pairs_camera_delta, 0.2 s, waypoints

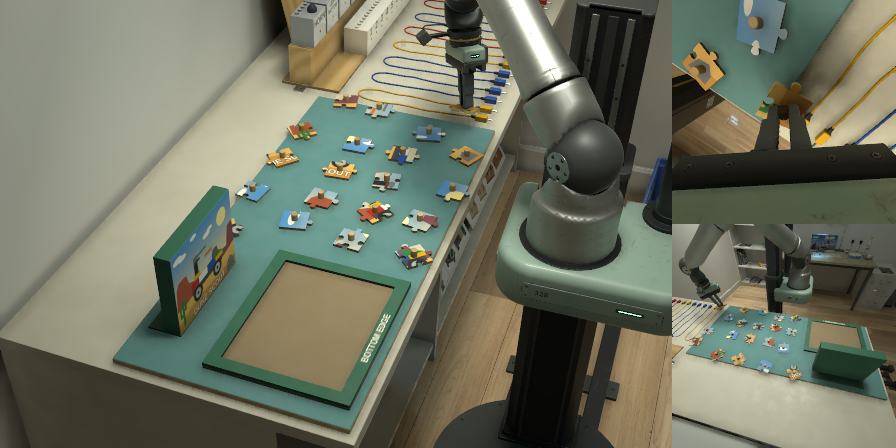R 273 -258 2033, 8 92 39, -25 -36 90, 10. Camera 1115, -1 -79 -62

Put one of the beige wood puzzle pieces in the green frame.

position x=-14 y=+15 z=-37 rotation rx=+0.5 ry=+4.1 rz=+1.3 grip=-10
